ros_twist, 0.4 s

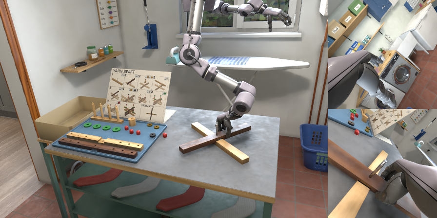R 156 -378 36, 0 1 -100, -71 70 0, 33, tips 15 23 124, 23 71 125, 5 71 125, -13 71 122, -32 66 109. L 419 318 436, 42 2 -91, -80 47 -36, 96, tips 15 12 123, 26 -105 124, 5 -106 125, -16 -106 122, -40 -102 103. Base. Camera 251 -1525 691, -30 86 -41, 95 29 -7

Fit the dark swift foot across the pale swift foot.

right_twist: {linear: {x: 0.002, y: 0.002, z: -0.014}, angular: {x: 0.00, y: 0.00, z: 0.00}}
right_gripper: {position: 0.018}
right_thumb: {thumb_x: 0.000, thumb_y: 0.000, thumb_z: 0.000}
right_index: {index_x: 0.000, index_y: 0.000, index_z: 0.000}
right_middle: {middle_x: 0.000, middle_y: 0.000, middle_z: 0.000}
right_ring: {ring_x: 0.000, ring_y: 0.000, ring_z: 0.000}
right_little: {little_x: -0.003, little_y: 0.000, little_z: 0.000}
left_twist: {linear: {x: 0.000, y: 0.000, z: 0.000}, angular: {x: 0.00, y: 0.00, z: 0.00}}
left_gripper: {position: 0.096}
left_thumb: {thumb_x: 0.000, thumb_y: 0.000, thumb_z: 0.000}
left_index: {index_x: 0.000, index_y: 0.000, index_z: 0.000}
left_middle: {middle_x: 0.000, middle_y: 0.000, middle_z: 0.000}
left_ring: {ring_x: 0.000, ring_y: 0.000, ring_z: 0.000}
left_little: {little_x: 0.000, little_y: 0.000, little_z: 0.000}
cmd_vel: {linear: {x: 0.000, y: 0.000}, angular: {z: 0.000}}
